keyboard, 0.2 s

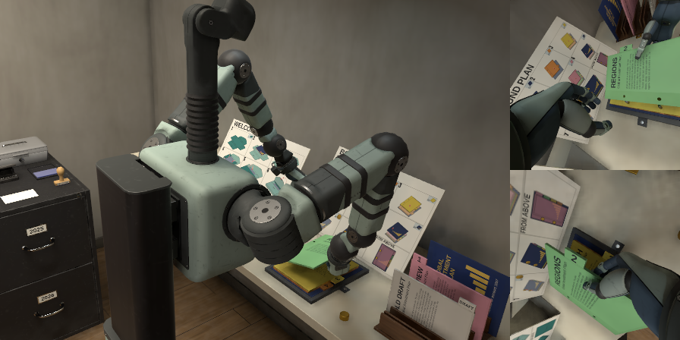R 249 753 1178, -16 18 97, 26 95 -14, 0, tips 13 32 104, 18 44 105, 2 44 104, -10 43 102. L 161 677 1328, -6 99 -9, -100 -7 -2, 35, tips 13 -16 104, 18 -63 105, 3 -64 105, -10 -64 102. Base. Camera 843, 1 39 92, 100 -3 0

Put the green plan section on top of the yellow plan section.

R> a1 f2
